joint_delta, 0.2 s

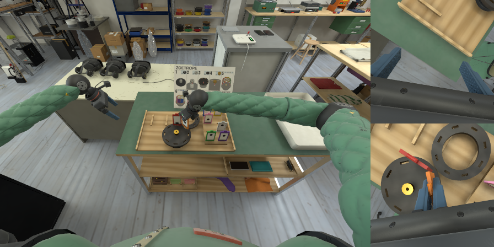R joints 69 37 -87 115 -125 68 38, 705 7 150, 30 29 -91, 69 -72 0, 5. L joints 39 65 -43 109 -94 73 -36, 722 391 194, 16 -41 -90, -93 -37 0, 110. Torso joints 886. Base. Head 0 48. Camera 143 4 743, 66 0 -75, 1 -100 0

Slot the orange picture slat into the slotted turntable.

R496499499497496497499495 B500500500 E500500
